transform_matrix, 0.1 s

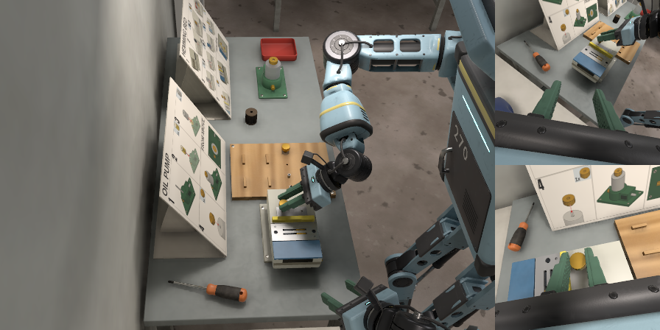R 502 -35 112, 75 1 -66, 1 -100 0, 23. L 428 280 219, 37 -73 -58, -89 -46 0, 50. Base. Camera 667 791 1193, -5 -66 -75, -100 5 3
right matrix: 0.659 0.008 0.752 0.502 0.005 -1.000 0.007 -0.035 0.752 -0.001 -0.659 0.112; gripper: 0.023
left matrix: 0.268 -0.888 0.374 0.428 -0.511 -0.460 -0.726 0.280 0.817 0.003 -0.577 0.219; gripper: 0.050
base: 0.000 0.000 0.000

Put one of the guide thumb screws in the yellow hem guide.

right matrix: 0.659 0.008 0.752 0.502 0.007 -1.000 0.005 -0.035 0.752 0.002 -0.659 0.108; gripper: 0.000
left matrix: 0.268 -0.888 0.374 0.429 -0.511 -0.460 -0.726 0.280 0.817 0.004 -0.577 0.219
